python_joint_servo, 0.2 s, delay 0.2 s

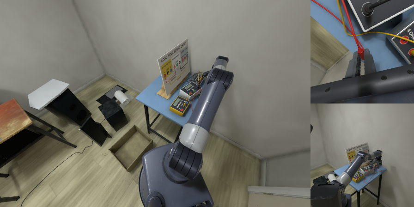R joints 45 69 29 0 81 -149, 533 -464 80, 1 -1 -100, 97 25 1, 11. Torso joints 469. Base. Camera 14 133 687, 59 -15 -79, -25 -97 0
arm.servo_j([0.777, 1.209, 0.503, 0.002, 1.414, -2.601])
arm.gripper.move(0.011)
torso.move(0.469)
base.move(0.000, 0.000, 0.000)

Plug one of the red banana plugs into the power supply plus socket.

arm.servo_j([0.823, 1.233, 0.389, 0.157, 1.688, -2.437])
arm.gripper.move(0.000)
